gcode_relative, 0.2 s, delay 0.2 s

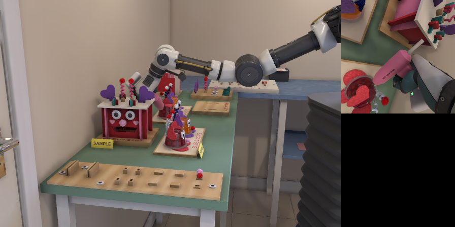R 640 -482 79, 4 -63 -78, 72 56 -42, 0, tips 17 34 118, 19 31 92, 5 33 93, -9 25 74, -21 33 78. Base. Camera 757 947 434, -14 -95 -27, -99 15 0

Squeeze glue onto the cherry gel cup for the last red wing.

G4 P0
